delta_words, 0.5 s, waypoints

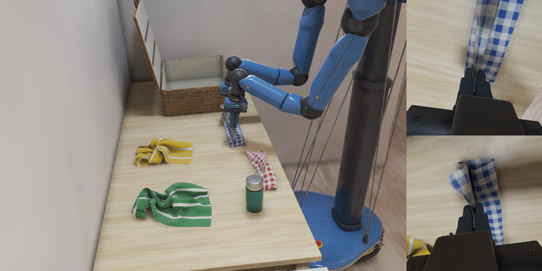R 72 838 1635, -13 99 -1, 99 13 8, 7. L 84 837 1467, -13 99 -1, 99 13 9, 7. Base. Camera 926, -3 52 86, 100 6 0

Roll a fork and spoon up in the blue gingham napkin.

R right 51 down 39 away 4 tipright 5 close 2 L right 51 down 39 away 5 tipright 5 close 1 B500500500
